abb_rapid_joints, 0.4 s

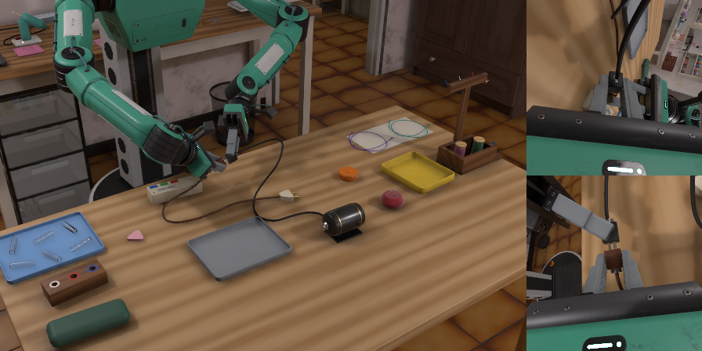R joints 77 29 -86 37 -42 85 -76, 757 -232 70, -14 79 -60, 94 -7 -32, 21. L joints 76 5 -96 70 -148 26 -40, 756 -189 81, 62 -63 -46, 27 -38 88, 17. Torso joints 552. Camera 1874 -978 857, -67 53 -52, 63 78 0
T_ROB_R: MoveAbsJ [76.6,29.1,-85.8,37.3,-41.6,85.0,-76.5], vmax, fine, tool0;
T_ROB_R: g_MoveTo 21.2;
T_ROB_L: MoveAbsJ [76.4,5.4,-95.8,70.0,-147.7,25.5,-40.3], vmax, fine, tool0;
T_ROB_L: g_MoveTo 16.8;
Set_torso [551.9];

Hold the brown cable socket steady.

T_ROB_R: MoveAbsJ [76.5,29.1,-85.7,37.1,-41.4,85.2,-76.5], vmax, fine, tool0;
T_ROB_R: g_MoveTo 0.2;
T_ROB_L: MoveAbsJ [75.6,3.8,-95.4,68.6,-148.6,25.7,-40.1], vmax, fine, tool0;
T_ROB_L: g_MoveTo 0.0;
